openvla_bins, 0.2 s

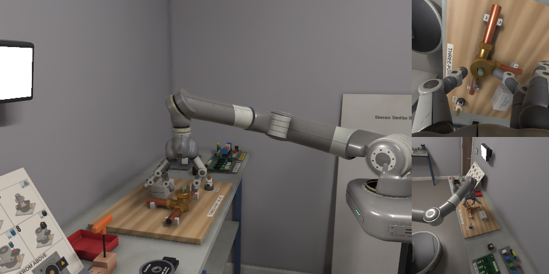R -78 166 1153, 1 98 21, -100 0 6, 57, tips 0 -41 175, 30 120 161, 0 40 178, -30 121 160. Base. Camera 1379, -1 -98 -21

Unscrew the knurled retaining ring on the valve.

128 128 128 130 212 146 99 128 128 128 128 129 127 128 128 128 128 129 127 128 128 128
